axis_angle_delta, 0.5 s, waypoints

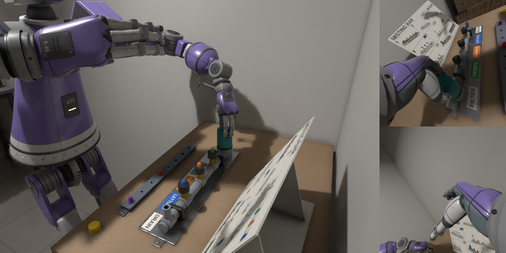R 415 -107 1316, 4 97 -24, 95 4 30, 96, tips 15 -12 123, 21 106 124, 4 106 125, -13 107 122. L 419 323 970, 0 1 -100, -64 77 1, 49, tips 15 -14 124, 24 -78 125, 7 -79 125, -10 -42 56. Base. Camera 712 -427 1356, -46 78 -42, 87 49 -4

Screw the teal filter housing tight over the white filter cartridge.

right position: 0.0 0.0 0.0
left position: 0.0 0.0 -0.1; rotation: -0.01 0.01 -1.00 56.7; gripper: 3.5; thumb: 0.0 -1.5 -0.2; index: -0.1 0.9 -0.1; middle: 0.0 0.8 -0.2; ring: 0.0 0.0 0.0
base: 0.0 0.0 0.0
